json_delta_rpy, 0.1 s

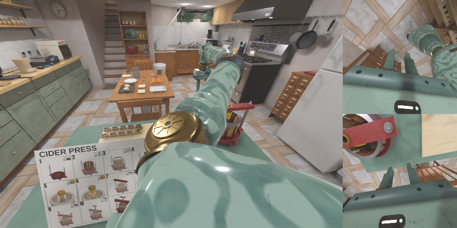R -79 -795 297, 0 1 -100, 97 26 0, 36. L 376 263 350, -1 0 -100, -66 -75 0, 26. Base. Head -86 35. Camera 54 -88 601, 6 -82 -57, -100 -7 0

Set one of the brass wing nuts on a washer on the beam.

{"right": {"position": {"x": 4.1, "y": 0.7, "z": -2.2}}, "base": {"forward": -0.1, "left": -0.1, "turn_left": 0.0}}
